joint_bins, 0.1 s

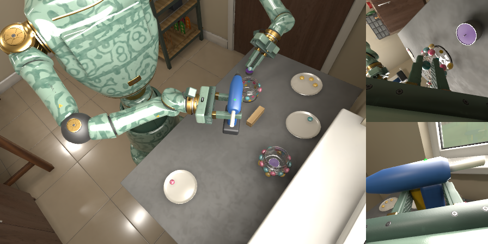R joints 72 6 -93 84 -22 -45 -67, 568 176 1036, 73 69 0, 69 -73 1, 50. L joints 75 79 -112 72 -38 85 81, 373 428 883, 11 -86 -50, 52 48 -71, 17. Torso joints 341. Base. Camera 852 -113 1625, -50 19 -84, 57 81 -16

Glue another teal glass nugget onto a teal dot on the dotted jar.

128 128 128 129 129 128 128 112 121 122 131 123 132 126 126 27 128 128 128 128
